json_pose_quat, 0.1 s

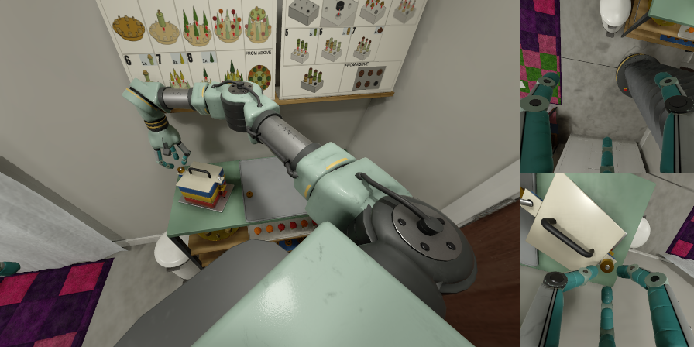R 639 -102 184, 1 -1 -100, 69 73 0, 32, tips 0 -24 147, 21 12 147, -21 12 147. L 370 289 336, 0 0 -100, 19 -98 0, 142, tips 0 82 147, 71 -41 147, -71 -41 147. Base. Head -39 48. Camera 88 -48 632, 52 -42 -74, -63 -78 0
{"right": {"position": [0.639, -0.102, 0.184], "rotation": [0.008, 0.369, 0.929, -0.004], "gripper": 0.032, "thumb": [0.000, -0.024, 0.147], "index": [0.021, 0.012, 0.147], "middle": [-0.021, 0.012, 0.147]}, "left": {"position": [0.370, 0.289, 0.336], "rotation": [0.002, 0.996, 0.095, -0.001], "gripper": 0.142, "thumb": [0.000, 0.082, 0.147], "index": [0.071, -0.041, 0.147], "middle": [-0.071, -0.041, 0.147]}, "base": [0.000, 0.000, 0.000], "head": [-0.684, 0.837]}

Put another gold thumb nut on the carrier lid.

{"right": {"position": [0.631, -0.111, 0.190], "rotation": [0.013, 0.349, 0.937, -0.002], "gripper": 0.038, "thumb": [0.000, -0.027, 0.147], "index": [0.024, 0.013, 0.147], "middle": [-0.023, 0.014, 0.147]}, "left": {"position": [0.369, 0.289, 0.336]}}
